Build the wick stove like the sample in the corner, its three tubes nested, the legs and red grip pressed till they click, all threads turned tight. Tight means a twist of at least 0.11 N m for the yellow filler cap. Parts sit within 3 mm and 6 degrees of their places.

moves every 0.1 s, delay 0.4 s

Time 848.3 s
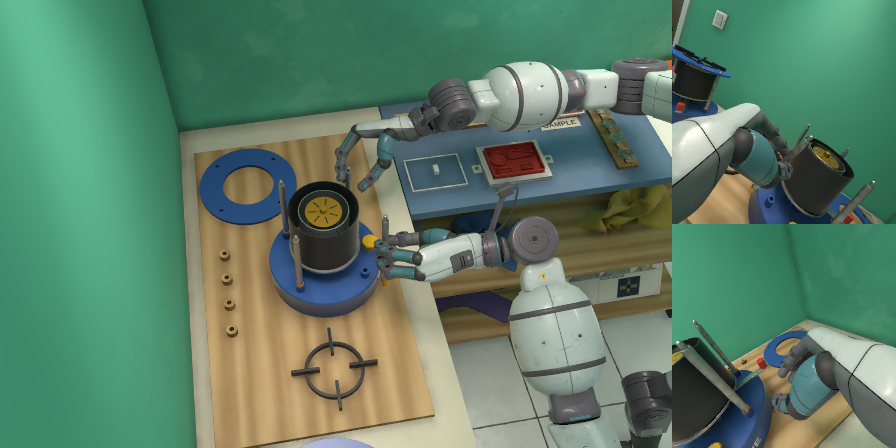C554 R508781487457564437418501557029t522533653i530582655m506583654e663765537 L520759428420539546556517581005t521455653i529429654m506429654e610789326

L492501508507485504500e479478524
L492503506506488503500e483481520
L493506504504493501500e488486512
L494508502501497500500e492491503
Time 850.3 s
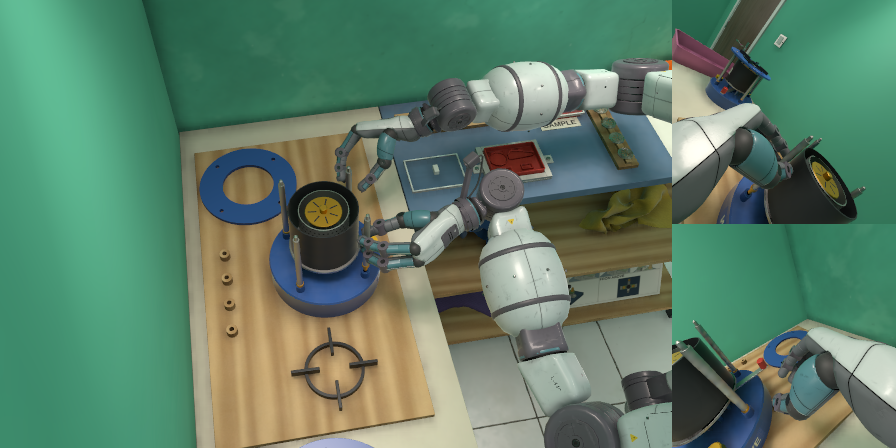C554 R508781487457564436418501557029t522533653i530582655m506583654e663765537 L513761433406527520521503598005t521455653i529430654m506429654e599777346

L500503500e493492496
L500503500e494492496
L500502499e495493497
L500502500e497496498
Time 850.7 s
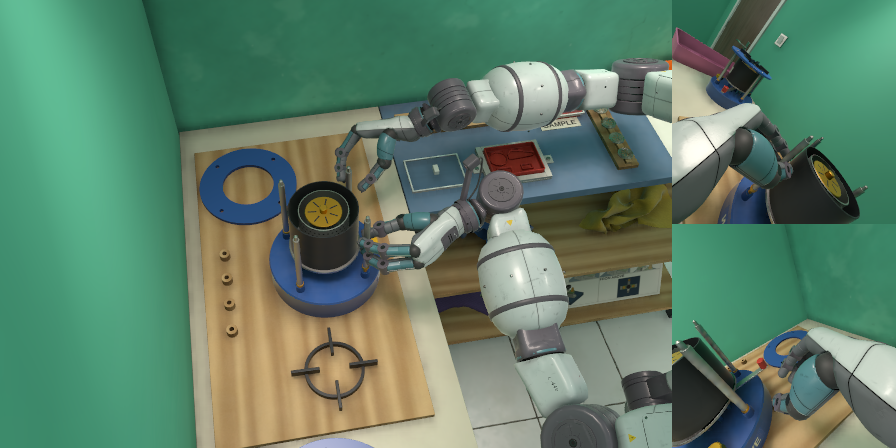C554 R508781487457564436418501557029t522533653i530582655m506583654e664765537 L513763433406527520521503598005t521455653i529430654m506429654e596774344

hold
hold
L500500500
Lt501479492i500514495m501509496
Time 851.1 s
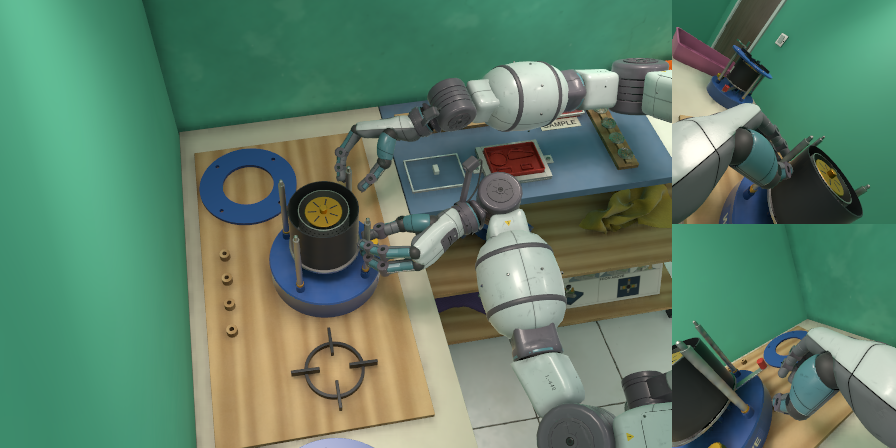C554 R508781487457564436418501557029t522533653i530582655m506583654e664765537 L513764433406527519521503598005t521455653i529429654m506429654e594772343

L500503500t503468486i500520491m501512494
L500505500t503467486i500521491m501513494
L500507500
L500507500t503467485
L500509499
L500511499
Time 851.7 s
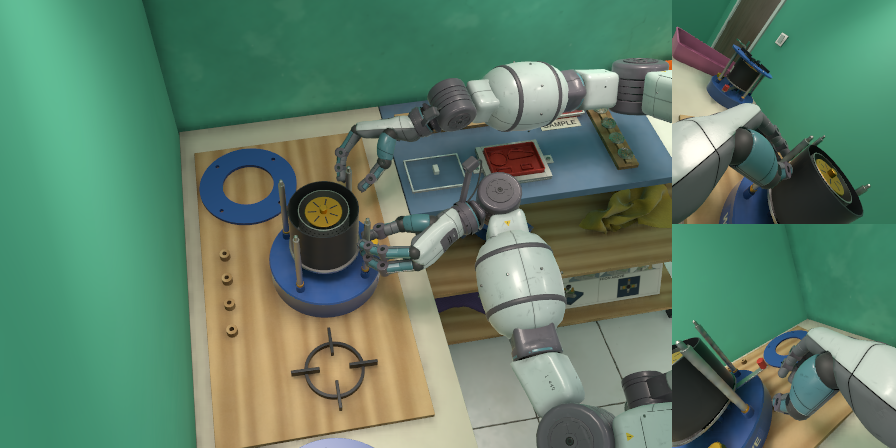C554 R508781487457564436418501557029t522533653i530582655m506583654e664765537 L513765433406527520521503598004t521454652i530430654m506429654e595772343

L499511500
Lt503467485i498522491m500512495
hold
hold
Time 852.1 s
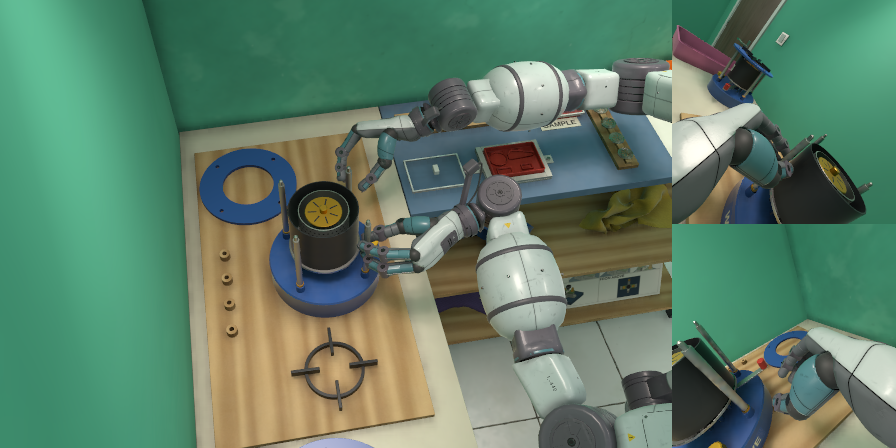C554 R508781487457564437418500557029t522533653i530582655m506583654e664765537 L513766433406526520521503598004t523454652i531430654m506429654e595773343

L499503499
L499497499e497496499
L499497499
hold
L500498499
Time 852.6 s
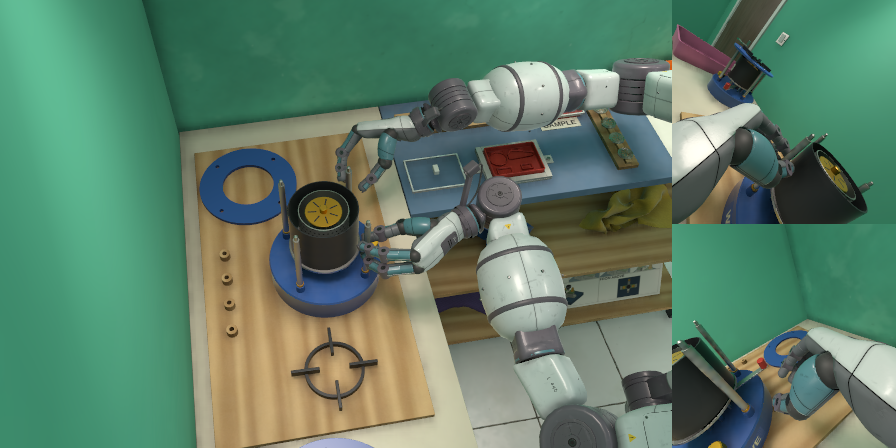C554 R508781487457564436418501557029t522533653i530582655m506583654e664765537 L513766433406526520521503598004t524454652i532429654m506429654e595773343

hold
Ri500501500
Rt499495501i499507501m500496497
Rt499481503i497522503m501481483
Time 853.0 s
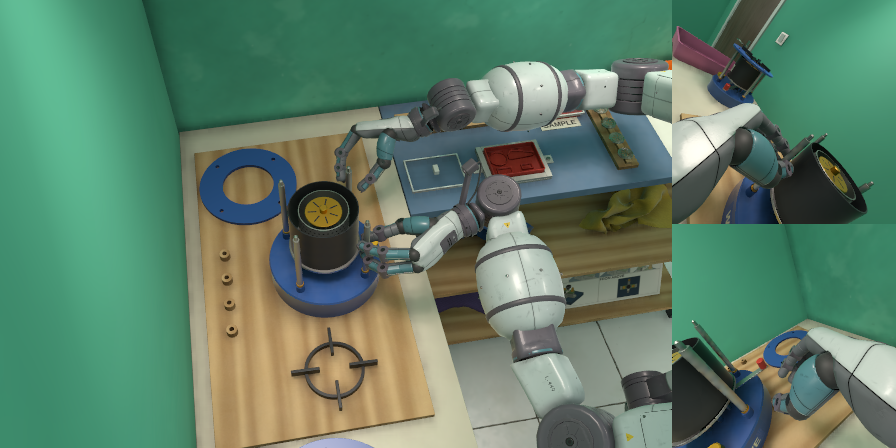C554 R508781487457564436418501557029t522533653i530582655m506583654e664765537 L513766433406527520521503598004t523454652i531430654m506429654e595772343

Rt500465502i494537501m502472461
Rt500460498i493536497m502479453
Rt501471496i495525495m502492459 Lt504466485i498522490m501512494
Rm501499477
hold
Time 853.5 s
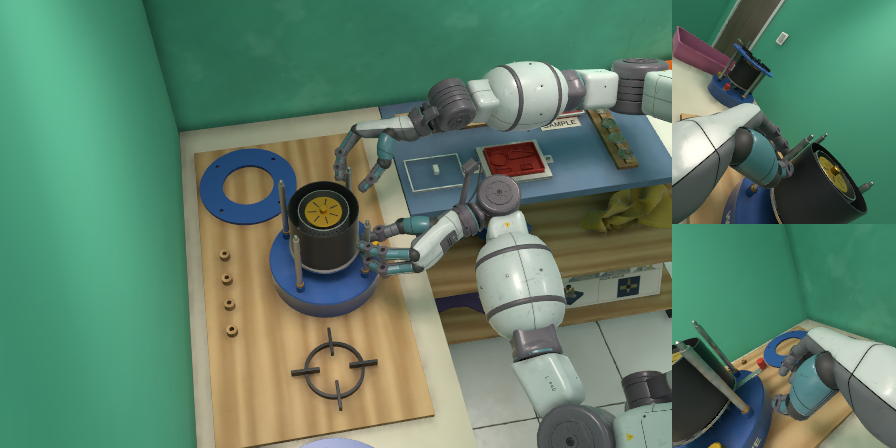C554 R507781487457564436418501557048t521516656i527605658m507563636e664765537 L513766433406527520521503598004t523454652i531430654m506429654e595772343

Rm500499496
L500500500500500500500
Rt500499500
hold
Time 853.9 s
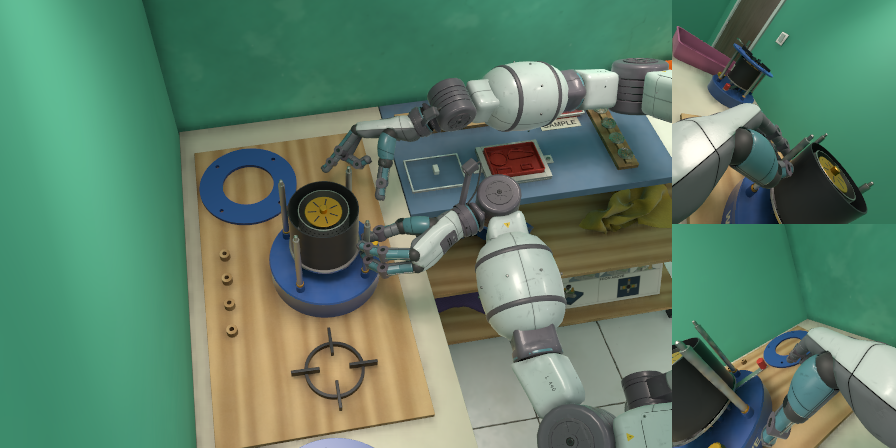C554 R507781487457564436418501557083t522487652i522627654m509555595e664765537 L513766433406527520521503598004t523454652i532430654m506429654e595772343

hold
L500500500
hold
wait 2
R499500501t500502501i499499500 Lt504468485i497521490
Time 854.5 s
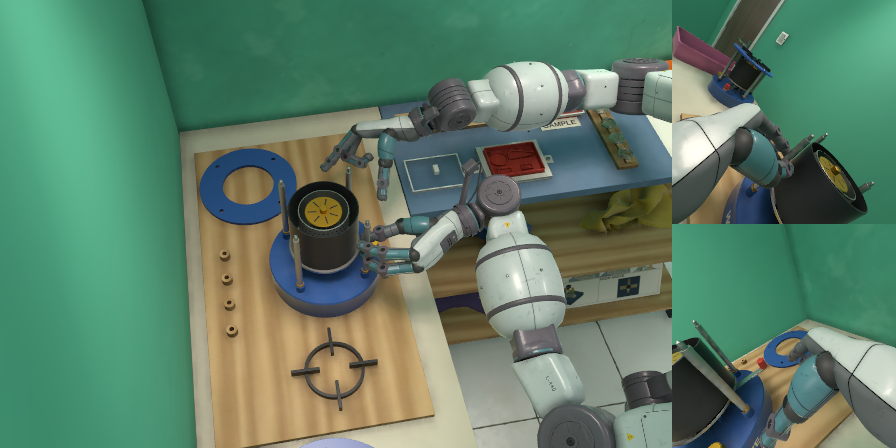C554 R508781487457564436418501557084t521486652i522628653m508554593e664765537 L513766433406527520521503598004t523454652i532430654m506429654e595772343

R495501505501500499500t500506501i499496501 L500499500t502484494i498510496m500506497
R488502512502500499500t500509501i500493501 L500498500t500501500i501500500m500501500
R479504521504500498500t500510501i500493500 L500498500500499501500i501500500m500499500
R472506528506500496500t500510500i500493499 Li501499500
R467507531507500495500t500510500i500494498 L500499500500499500500t501500500m500499500
R464508530507500495500t500511500i500494499 L501499500i501499500m500499500
R461510524507501496500t500511500i500492500 L506498499t501505500i501495500m500495500
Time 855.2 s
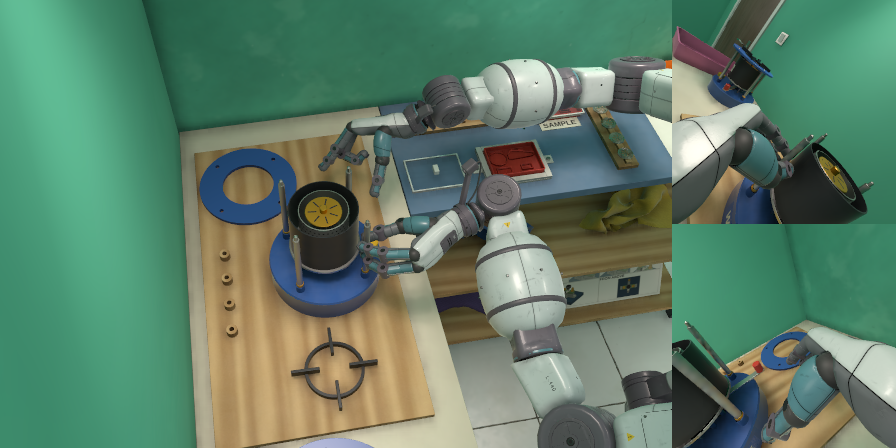C554 R501782494458567439418500557068t522497653i522617656m508554593e659763537 L513765433405527519520503598008t523457653i531428655m506427655e595772343

R459512516508501496500t500510496i500490497 L512495496t499510500i500490500m500490500
R460514502508501496500t500509491i500489491 L518492490500502499500t498510500i499488499
R462513489508501495500t500509499i500490501m500500498 L520488482499505498500i498493500m500495500e505509475
R468513475508501495500t500497503i500500499m500500499 L514484471498509495500t499502500i498498500e514519465
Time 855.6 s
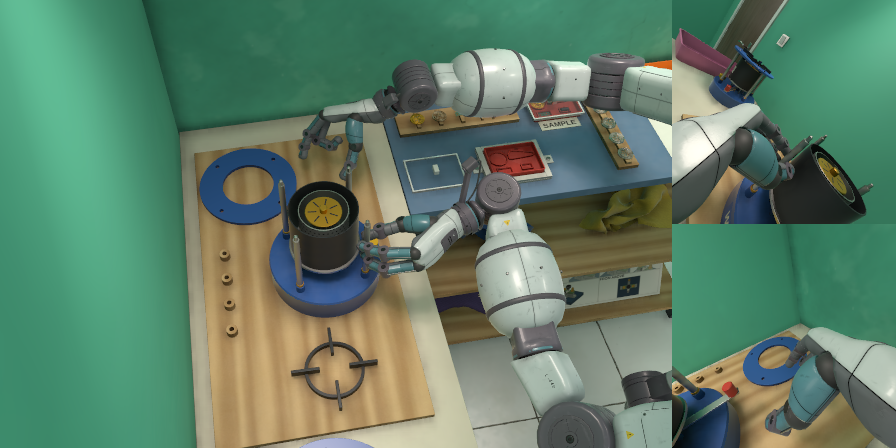C554 R486787506464576446418501557051t522510653i522608655m508554593e644760534 L515764433405527518520503598014t523459653i532425655m506424655e595772344

R474510467507501496500t500497501i501500496m500500501 L505482460497512492500e524528460
R482508470506500498500t500500494m500500501 L498481453496513491500i500502500e522522453
R488506479504500499500t500508497i500496500m500500499 L496482451496514492500i500501500e512506445
R494503490502501499500t501520496i502483497m500500496 L495481451496514492500e504492440
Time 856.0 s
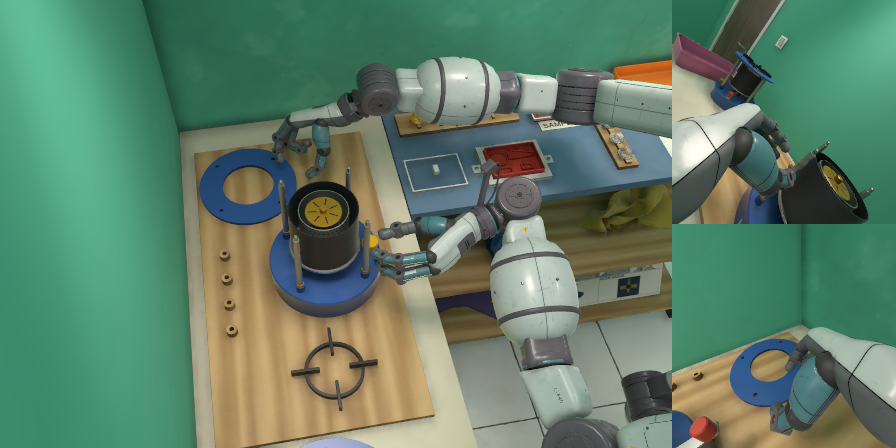C554 R472792503469582453418501557038t522517651i521598653m508554592e626762523 L521760426408531524527504596030t522467653i530416655m506417655e598777334

Rt500502499i500498499m500501500 L495481452495514491500e503486440
Rt500506497i501493496m500500499 L495480452495514491500e504482441
Rt501509497i501492497m500500496 L495481452496514491500e505480442
Rt500492498i499508500m500500502 L495482453496514491500e506478444
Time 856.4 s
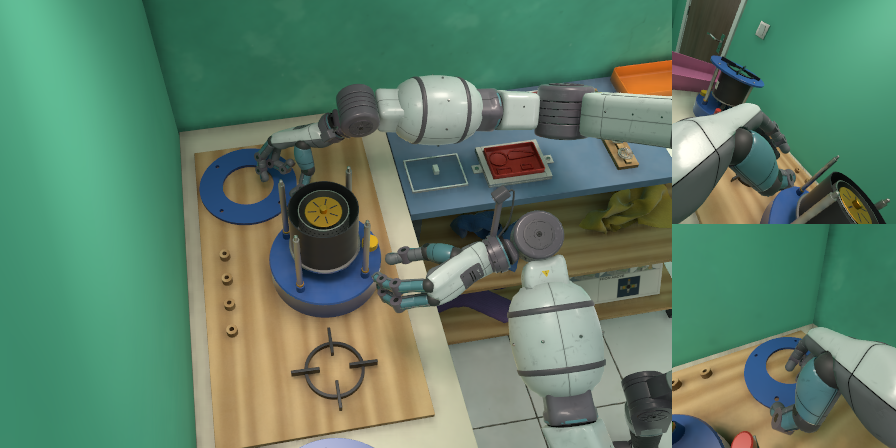C554 R466795494471586458418501557024t522527647i523588647m508554590e618764516 L520752404422546541548504587029t522467653i530417655m506417655e603781312

Rt498489499m500500503 L495482456496513491500e507476450
L496486466497510493500
L497490477498507495500
L499496489499504497500
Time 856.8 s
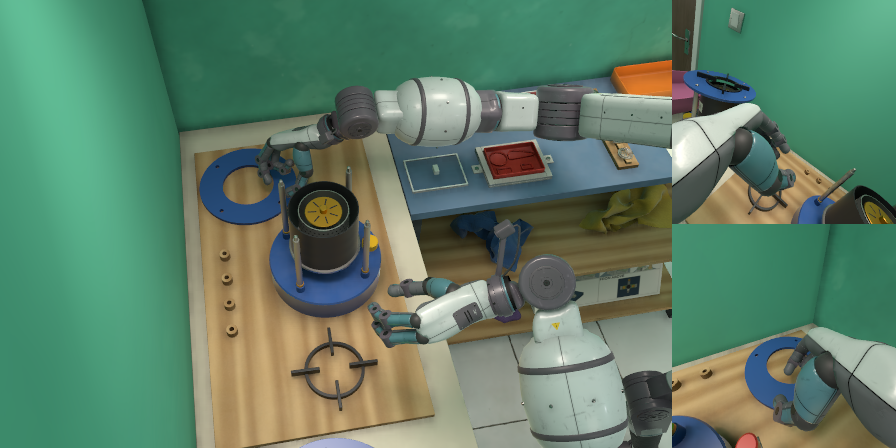C554 R467795494471586458418501557025t523527645i523590645m508554590e618764516 L518744384438559552566502575029t522467653i530417655m506417655e605772287

hold
R500500500t501500500
Rt502500500
R500501500t502500499i500500499
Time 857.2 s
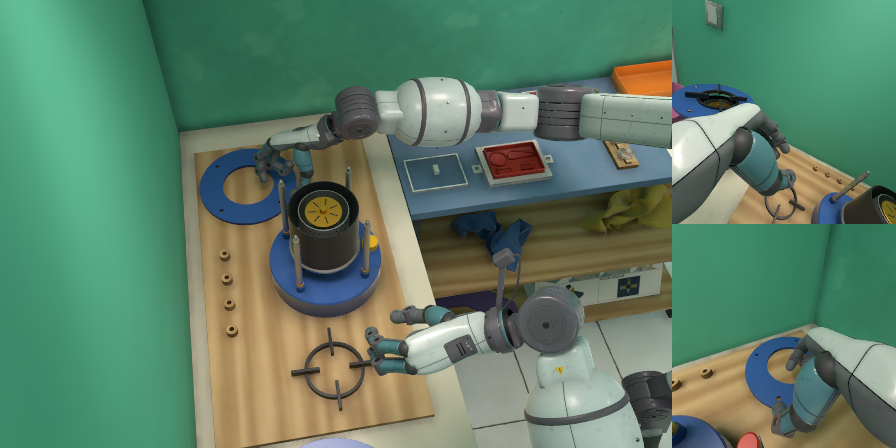C554 R467795494471586458418501557038t520518644i522599645m508555593e618763516 L518741376447564556572499569029t522467653i530417655m506417655e607766276

R499506498
R498513497501499500500
R498517496
R498518496500500500500
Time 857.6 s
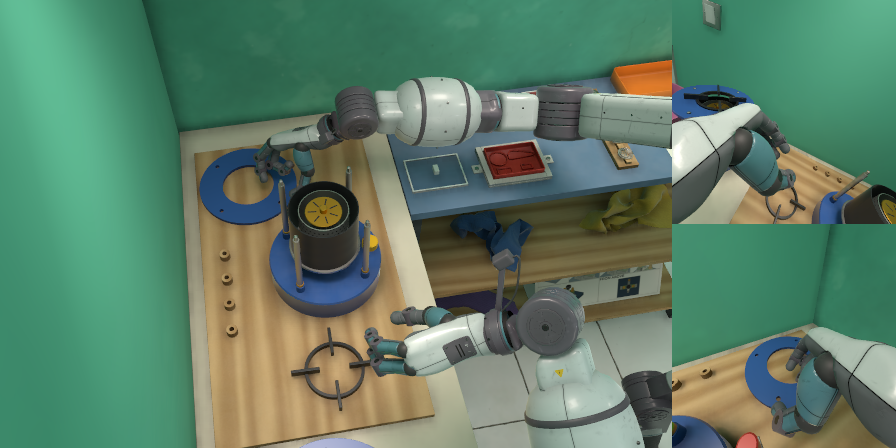C554 R467795494471586458418501558038t522518644i522599645m508555593e618764516 L518741376447564556572499569029t522467653i530417655m506417655e607766276

R498516496
R498513497
R498509498
R499507498
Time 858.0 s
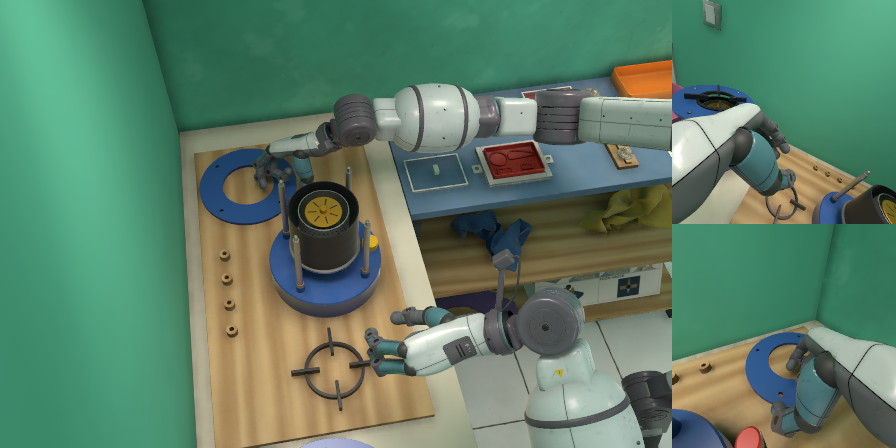C554 R466802492471586458418500557038t522518643i522599644m508555593e618766514 L518741376447564556572499569029t522467653i530417655m506417655e607766276

R499508498
hold
Ri500499501
Rt499499501
